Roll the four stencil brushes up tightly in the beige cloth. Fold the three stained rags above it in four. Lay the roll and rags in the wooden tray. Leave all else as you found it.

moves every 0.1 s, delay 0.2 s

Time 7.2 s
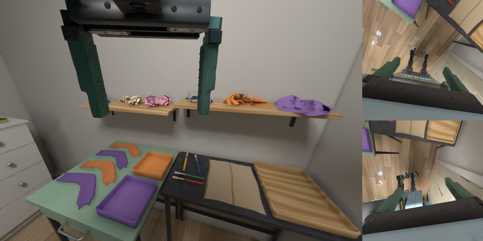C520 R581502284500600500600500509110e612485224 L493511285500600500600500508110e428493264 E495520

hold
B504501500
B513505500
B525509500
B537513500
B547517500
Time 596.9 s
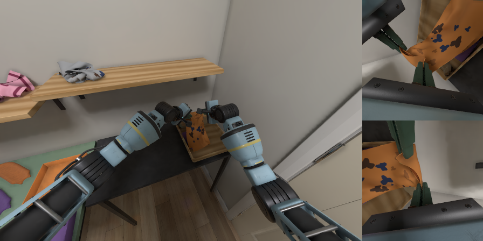C542 R532606388475556579483417553002e570604277 L516610381554560559437575482003e435587291 E500542

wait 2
R501503500 L501504500499499500500
R501508500499500500500 L501508500498499499500
R502513499498500500500 L502512500498499499500
R502516498498500499500 L502514499498498499500
R503517496498500499500 L502516498497497499500
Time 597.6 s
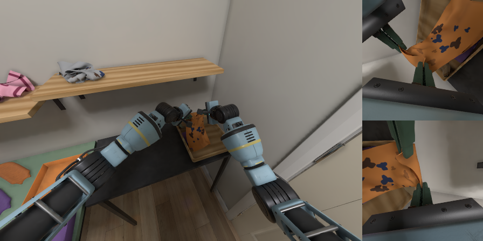C542 R532608388475556579483417554002e571604277 L516611381554560559437575480003e435588291 E500542

R503516495498500499500 L502516497496497498500
R503515493497500499500 L503514494496496497500
R503515492497500499500 L503513492495496498500
R503514490497500499500 L503512490495496498500
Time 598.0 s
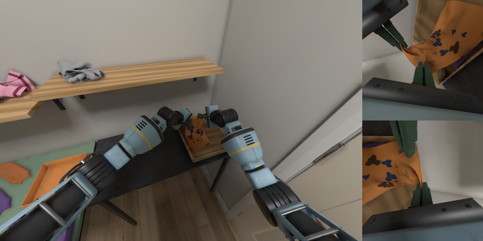C542 R533614387475559577482419556002e572606275 L517618380553562558440576474003e437590290 E500542

R503513488497500499500 L503511489495496498500
R503512487497500499500 L503511488495496498500
R503512487497500499500 L503510487496497498500
R502511487497500499500e500508490 L503509486497497499500
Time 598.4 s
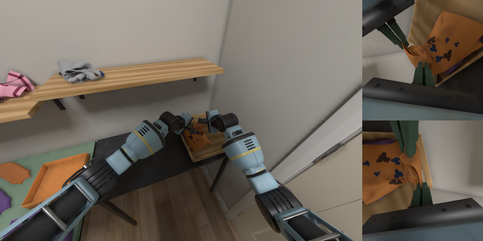C542 R534621382476563574481422560002e573608272 L518623376552564557444575465003e438593287 E500542

R502511486497500499500 L502510486497497499500
R503510486 L503509486496497499500
R503511486498500499500 L503509486496498499500
R503511486497500499500 L503509486497498500500
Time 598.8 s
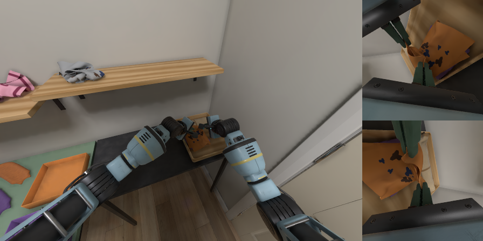C542 R535626376477566571480425563002e574612268 L519627370550566556448575458003e438597284 E500542

R503510487 L503509486497498500500
R502509489498500500500 L503507489497498500500e503509492
R501506493 L502506492e503507494
R501503496 L501503496
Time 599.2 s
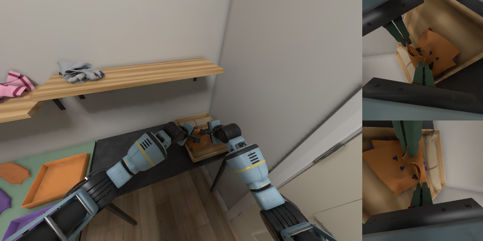C542 R537630370478569569479427565002e576615263 L520631364549569554450573453003e437601281 E500542

R500501499
hold
hold
hold
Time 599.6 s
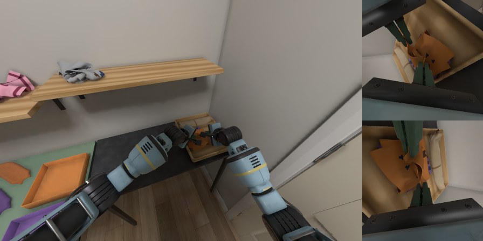C542 R537632368478569569479428566002e577616261 L521632362548569553450572451003e438603280 E500542

hold
R500501499 L500501499499499500500
R501502498499500499500 L500502497
R502503497 L501503495
R502503496499500500500 L501504495499499500500
R502504496 L501504496
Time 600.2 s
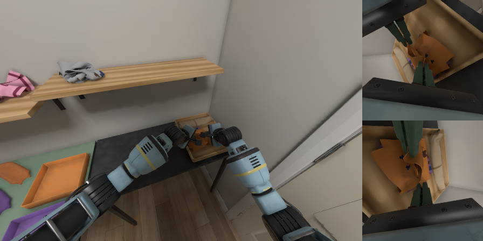C542 R537632368478570568479428566002e577616261 L521633361548570553451571450003e438603280 E500542

R502504496499500500500 L501503496499500500500
R502504496 L500504496498500500500
R501504496499500499500 L500504496498499500500
R501504497498500499500 L501504495
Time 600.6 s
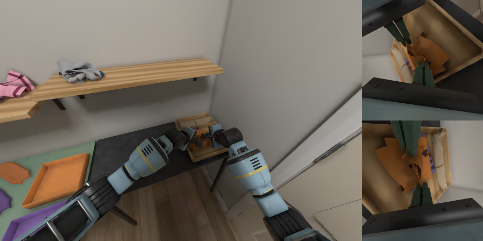C542 R538634366478571567479429567002e578616260 L521635359548571552451571449003e438604278 E500542

R502504497 L501504495499499500500
R502504496499500500500 L500505496499499501500
R501504496499501500500 L501504496499500501500
R501503497498501499500 L501504496498500501500
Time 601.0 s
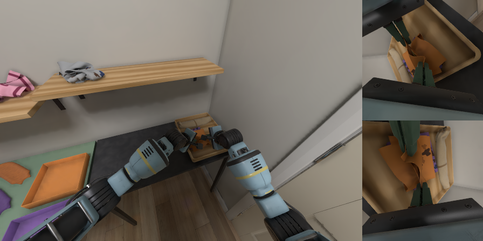C542 R539635365479572566478431569002e578617259 L522636357547572552452570447003e438605277 E500542

R501504497 L500504496
R501504497499501500500 L500504496499500501500
R501504496498501500500 L501505496499500502500
hold
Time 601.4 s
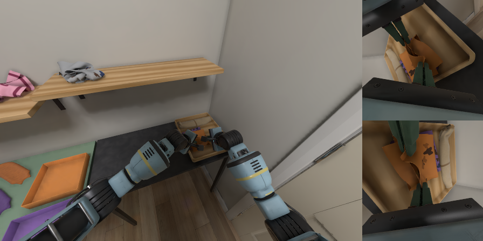C542 R539637363480573565478432570002e578617258 L522638356546573550451568446003e439605277 E500542

hold
hold
hold
L499500500
hold
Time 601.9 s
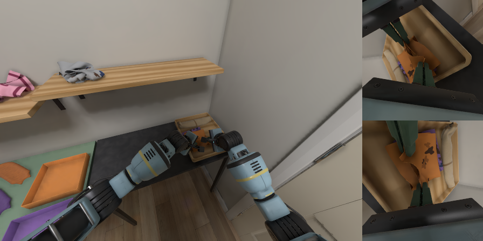C542 R539638362481575564479433571002e578617258 L522639355545574550450567445003e439606277 E500542

L499500500
hold
hold
R500500500500500500515 L500500500500500500515
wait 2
L500500500
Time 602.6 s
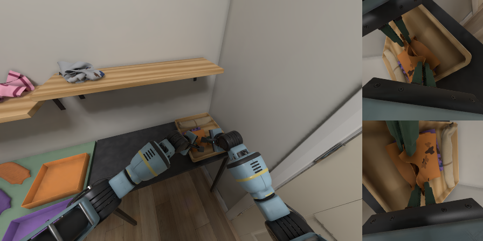C542 R539638362481574564479433571017e578617258 L522639355545574550450567445013e439606277 E500542

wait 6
R501497497 L498497498
R502494494 L496493495
R503490491 L494489493
R503487489 L493487491
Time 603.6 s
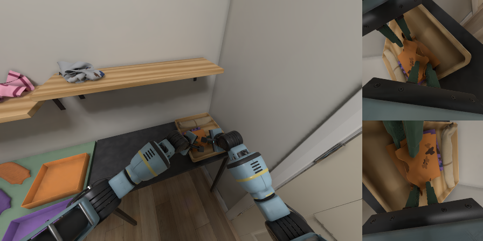C542 R540637361481574564479433571017e579618257 L521638354545574550450567445018e437606276 E500542

R503485489 L493486491
R503484489 L495485491
R502483490e501501497 L497483492
R501483491 L498483492
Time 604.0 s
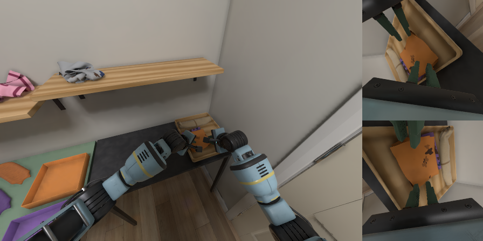C542 R541632357481574564479433571017e581618256 L519633351545574550450567445018e434607276 E500542

R501483492 L499482492
R502483492 L499483492
R501482492 L499483492
R501483492 L499483492
